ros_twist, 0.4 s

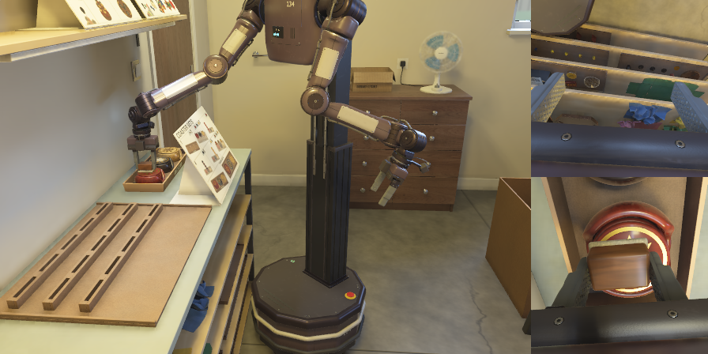R 549 -363 76, 0 0 -100, -71 70 0, 55. L 86 412 70, 35 -29 -89, 64 77 0, 110. Base. Camera 1257 1259 696, -59 -72 -37, -77 64 -2

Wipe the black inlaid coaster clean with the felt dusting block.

right_twist: {linear: {x: -0.007, y: 0.064, z: -0.001}, angular: {x: 0.00, y: 0.00, z: 0.00}}
right_gripper: {position: 0.045}
left_twist: {linear: {x: 0.001, y: 0.000, z: 0.000}, angular: {x: 0.00, y: 0.00, z: 0.00}}
left_gripper: {position: 0.110}
cmd_vel: {linear: {x: 0.000, y: 0.000}, angular: {z: 0.000}}
